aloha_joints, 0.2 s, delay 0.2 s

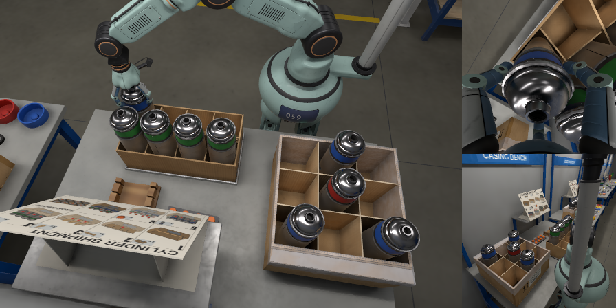R joints 73 51 70 4 58 -91, 184 -602 269, 0 0 -100, 96 27 0, 90, tips 0 -55 147, 46 25 147, -46 26 147. Torso joints 322. Base. Camera 792 -156 1083, -47 -7 -88, -16 99 0
[1.271, 0.887, 1.221, 0.072, 1.016, -1.580, 0.64, 0.000, -0.055, 0.147, 0.046, 0.025, 0.147, -0.046, 0.026, 0.147, 0.322, 0.000, 0.000, 0.000]

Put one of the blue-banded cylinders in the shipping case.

[1.270, 0.891, 1.221, 0.071, 1.014, -1.579, 0.67, 0.000, -0.059, 0.147, 0.049, 0.027, 0.147, -0.049, 0.028, 0.147, 0.322, 0.000, 0.000, 0.000]
